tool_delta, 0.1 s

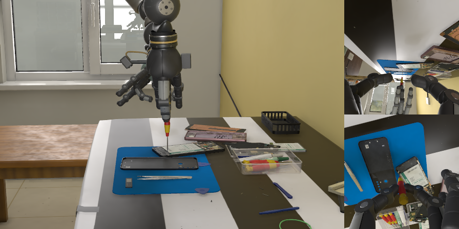R -12 246 1094, 4 100 8, 7 -8 99, 5, tips 0 -12 144, 23 78 145, 0 11 146, -23 78 145. L -35 266 1324, 4 70 -71, 100 0 6, 29, tips 0 25 129, 23 -102 129, 0 -22 131, -23 -103 129. Base. Camera 1051, 0 22 97, 100 0 0

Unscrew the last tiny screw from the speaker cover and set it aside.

R501501500501495555495t500519491i500500499m500471484r500500500 L500500500500500500501t500501500i500500500m500500500r500501501
